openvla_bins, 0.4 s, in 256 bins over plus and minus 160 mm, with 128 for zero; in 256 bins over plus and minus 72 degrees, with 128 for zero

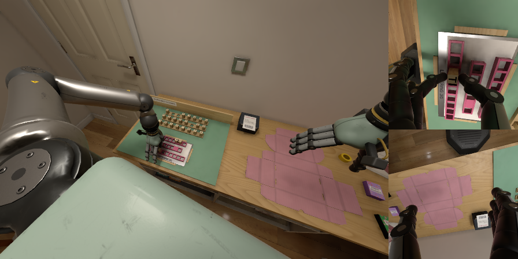R 367 74 367, 0 61 80, -88 -37 28, 126, tips 0 -75 145, 23 74 147, 0 74 147, -23 74 147. L -204 109 740, -3 66 75, 33 -70 63, 19, tips 0 18 145, 23 -77 145, 0 -18 146, -23 -77 145. Base. Head 28 53. Camera 713, 0 -60 -80

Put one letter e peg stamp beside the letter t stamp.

128 128 128 128 128 128 255 128 128 128 128 128 128 128 128 128 128 128 128 128 122 120 128 128 128 47 128 128 128 128 113 119 128 128 128 128 115 121 128 128 128 128 128
